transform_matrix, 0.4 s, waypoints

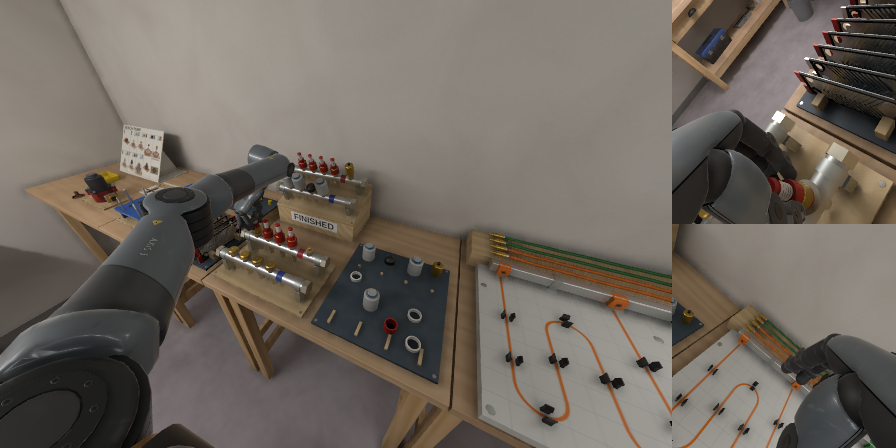R 402 -365 403, -1 0 -100, 100 0 -1, 96, tips 17 -13 122, 29 106 123, 6 107 125, -18 107 121. L 612 527 133, 17 -9 -98, 88 -44 19, 18, tips 17 -29 124, 25 -65 125, 6 -64 125, -13 -40 65. Base. Head 22 36. Camera 132 32 576, 75 31 -58, 37 -93 0
right matrix: 0.001 1.000 -0.007 0.402 1.000 -0.001 -0.001 -0.365 -0.001 -0.007 -1.000 0.403; gripper: 0.096; thumb: 0.017 -0.013 0.122; index: 0.029 0.106 0.123; middle: 0.006 0.107 0.125; ring: -0.018 0.107 0.121
left matrix: 0.444 0.879 0.172 0.612 0.896 -0.435 -0.086 0.527 -0.001 0.193 -0.981 0.133; gripper: 0.018; thumb: 0.017 -0.029 0.124; index: 0.025 -0.065 0.125; middle: 0.006 -0.064 0.125; ring: -0.013 -0.040 0.065
base: 0.000 0.000 0.000
head: 0.384 0.621

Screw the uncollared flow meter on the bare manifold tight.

right matrix: 0.001 1.000 -0.006 0.401 1.000 -0.001 -0.002 -0.365 -0.002 -0.006 -1.000 0.403
left matrix: 0.950 0.306 0.061 0.613 0.312 -0.930 -0.192 0.530 -0.002 0.201 -0.980 0.133; gripper: 0.003; thumb: 0.019 -0.045 0.118; index: 0.024 -0.057 0.122; middle: 0.006 -0.054 0.121; ring: -0.013 -0.040 0.061
